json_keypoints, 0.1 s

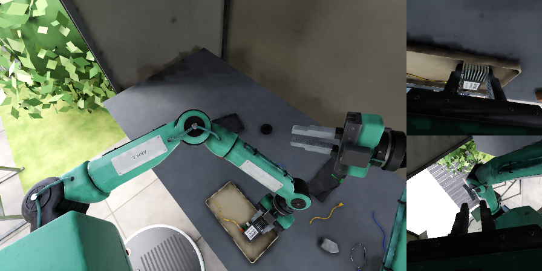R 620 21 1237, -48 81 -34, -13 -45 -89, 20. L 547 -80 819, -50 -5 -86, 11 -99 0, 39. Base. Camera 348 -51 1573, 26 46 -85, 84 -54 -3
{"right": {"points": [676.6, -76.7, 1277.5, 622.2, 29.5, 1254.4, 617.0, 11.9, 1219.4]}, "left": {"points": [607.6, -73.9, 923.0, 550.5, -109.6, 819.4, 544.3, -50.8, 819.4]}, "base": [0.0, 0.0, 0.000]}

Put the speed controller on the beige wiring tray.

{"right": {"points": [676.7, -76.8, 1277.6, 622.4, 29.4, 1254.4, 617.1, 11.7, 1219.4]}, "left": {"points": [607.2, -73.4, 923.0, 551.0, -118.4, 819.3, 542.8, -40.8, 819.5]}, "base": [0.0, 0.3, 0.000]}
